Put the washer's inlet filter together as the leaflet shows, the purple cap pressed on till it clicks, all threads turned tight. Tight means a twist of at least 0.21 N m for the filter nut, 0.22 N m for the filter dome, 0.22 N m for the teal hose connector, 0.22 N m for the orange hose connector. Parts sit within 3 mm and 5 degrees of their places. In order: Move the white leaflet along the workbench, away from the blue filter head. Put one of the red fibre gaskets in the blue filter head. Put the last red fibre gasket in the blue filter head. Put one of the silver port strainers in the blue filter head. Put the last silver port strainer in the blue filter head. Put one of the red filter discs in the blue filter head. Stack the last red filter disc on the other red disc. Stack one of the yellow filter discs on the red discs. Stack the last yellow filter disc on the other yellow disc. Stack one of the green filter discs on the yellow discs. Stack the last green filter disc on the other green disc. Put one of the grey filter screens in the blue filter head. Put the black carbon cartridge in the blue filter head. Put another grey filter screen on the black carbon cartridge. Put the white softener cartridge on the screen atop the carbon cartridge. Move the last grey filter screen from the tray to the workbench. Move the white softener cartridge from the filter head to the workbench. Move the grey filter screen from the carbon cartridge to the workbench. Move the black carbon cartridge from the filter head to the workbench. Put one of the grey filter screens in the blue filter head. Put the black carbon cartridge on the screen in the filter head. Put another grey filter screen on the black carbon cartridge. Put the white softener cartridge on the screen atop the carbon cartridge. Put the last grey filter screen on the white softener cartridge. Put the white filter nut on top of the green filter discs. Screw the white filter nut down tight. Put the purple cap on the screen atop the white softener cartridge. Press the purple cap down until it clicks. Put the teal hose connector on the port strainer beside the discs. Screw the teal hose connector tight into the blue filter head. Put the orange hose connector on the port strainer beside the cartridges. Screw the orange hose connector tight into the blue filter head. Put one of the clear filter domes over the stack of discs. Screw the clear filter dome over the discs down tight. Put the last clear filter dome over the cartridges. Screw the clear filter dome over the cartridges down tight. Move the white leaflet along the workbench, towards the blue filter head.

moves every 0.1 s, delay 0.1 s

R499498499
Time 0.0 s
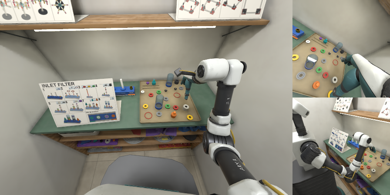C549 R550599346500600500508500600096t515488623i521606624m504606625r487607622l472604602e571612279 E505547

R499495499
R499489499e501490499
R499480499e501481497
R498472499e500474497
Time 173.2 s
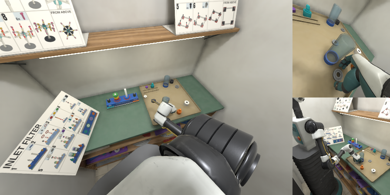C550 R539677352500600500564500577049t515515624i524579625m506579626r490540566l479539560e569626266 E462550

R499503500
hold
hold
Rt500505500i500495500m500495500
hold
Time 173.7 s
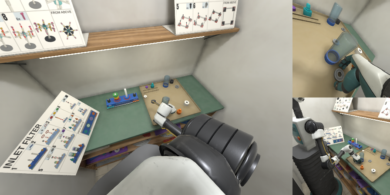C550 R539678352500600500564500577049t515515624i524578625m506579625r490540566l479539560e569627266 E462550

Ri500495500m500495500
Rt500505500i500495500m500495500
Rm500495500
Rt500505500i500497500
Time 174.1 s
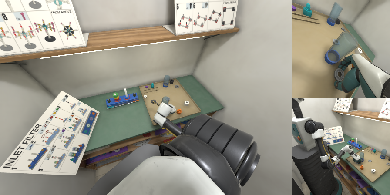C550 R539678352500600500564500577039t514517625i524572625m506572625r490540566l479539560e569626266 E462550

Rt501506500
hold
Rt501506499i500498500m500498500r500500499l500500499
Rr500500497l500500498
R499500500t501506499i500497500m500496499l500500497
R499495499t500506499r500500497
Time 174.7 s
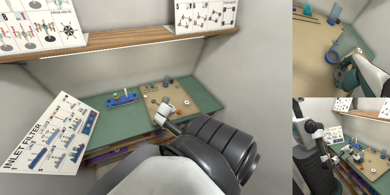C550 R539678352500600500564500577034t515520625i524569625m506569625r490540565l479539559e569626267 E462550

R499488499r500501498l500501498
R499479500r500501498
R499472500
R499463500
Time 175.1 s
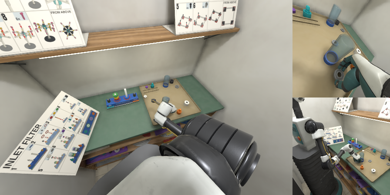C550 R539674352500600500564500577034t515520624i524569626m506569625r490541562l478540556e571625267 E462550

R499454500
R498447501
R498446502
R498454504500501500500
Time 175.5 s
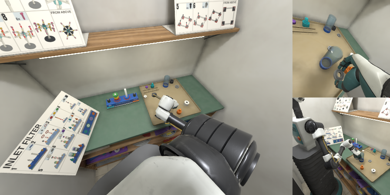C550 R539657352500600501564500577034t515520624i524569626m506569625r490541561l478540556e580618275 E462550

R497463507500502500500
R496470509501502500500
R495472511502502500500
R494477514502503500500
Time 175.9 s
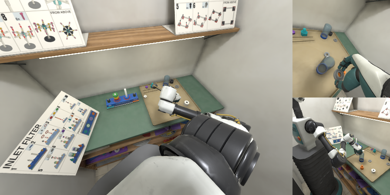C550 R538641355499600502566499575034t515520624i524569626m506569625r490541561l478540556e591599293 E462550

R491482517501504500500
R489486519501504501500
R488488520502504501500
R486491523503504500500
